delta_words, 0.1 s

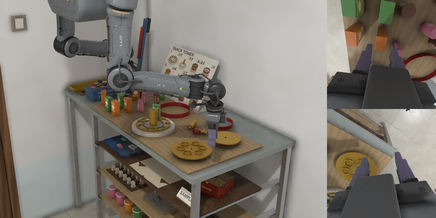R 200 777 1581, 0 100 0, -22 0 -97, 57. L -182 798 2201, 0 100 0, 83 0 56, 40. Base. Camera 935, 0 38 92, 100 -1 0

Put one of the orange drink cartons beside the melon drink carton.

R right 0 L left 1 down 9 near 1 ccw 1 B500500500
